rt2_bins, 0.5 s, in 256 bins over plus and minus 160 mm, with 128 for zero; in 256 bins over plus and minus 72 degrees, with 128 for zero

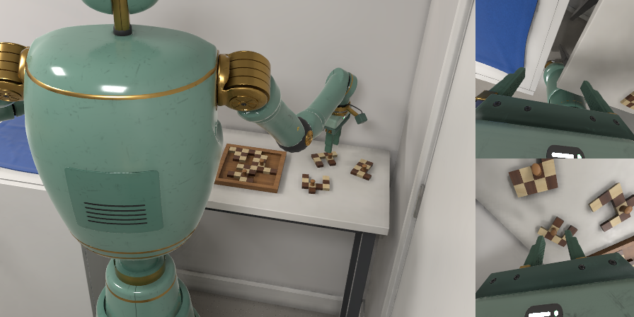R 461 -509 61, 0 1 -100, -87 50 0, 40. L 366 185 73, 0 0 -100, 0 -100 0, 110. Base. Camera -1075 -247 1119, 81 1 -59, 3 -100 3

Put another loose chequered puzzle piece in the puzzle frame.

0 131 128 110 128 127 128 176 128 128 128 128 128 128 0 128 128 128
